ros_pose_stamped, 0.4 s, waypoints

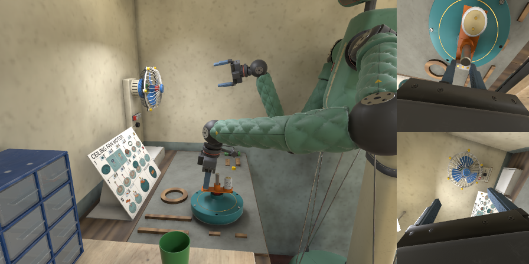R 701 1 1346, 98 11 -16, -10 -42 -90, 110. L 629 465 963, 15 -2 -99, -21 98 -5, 32. Base. Camera 401 1270 1403, 30 -92 -27, -95 -31 0
right_pose: {position: {x: 0.7005, y: 0.0015, z: 1.3464}, orientation: {x: -0.663, y: 0.378, z: -0.521, w: 0.382}}
right_gripper: {position: 0.1100}
left_pose: {position: {x: 0.6293, y: 0.4654, z: 0.9629}, orientation: {x: -0.105, y: 0.992, z: -0.016, w: 0.073}}
left_gripper: {position: 0.0316}
base: {forward: 0.0000, left: 0.0000, turn_left: 0.000}

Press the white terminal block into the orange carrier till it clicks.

right_pose: {position: {x: 0.7013, y: 0.0013, z: 1.3461}, orientation: {x: -0.663, y: 0.378, z: -0.521, w: 0.382}}
left_pose: {position: {x: 0.6327, y: 0.4637, z: 0.9598}, orientation: {x: -0.105, y: 0.994, z: -0.002, w: 0.021}}
left_gripper: {position: 0.0005}
base: {forward: 0.0000, left: -0.0001, turn_left: 0.000}
